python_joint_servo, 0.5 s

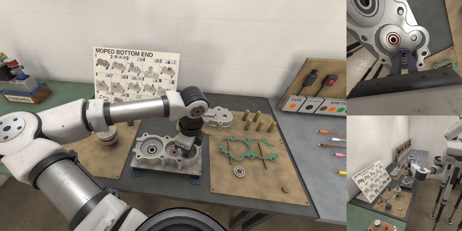R joints -69 99 83 138 79 88 42, 558 -4 904, -1 0 -100, 94 -35 -1, 16. Torso joints 594. Base. Camera 251 10 1388, 70 8 -71, 12 -99 0
arm.servo_j([-1.209, 1.729, 1.457, 2.407, 1.373, 1.531, 0.729])
arm.gripper.move(0.016)
torso.move(0.594)
base.move(0.000, 0.000, 0.000)

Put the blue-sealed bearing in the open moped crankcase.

arm.servo_j([-1.205, 1.709, 1.513, 2.410, 1.426, 1.510, 0.728])
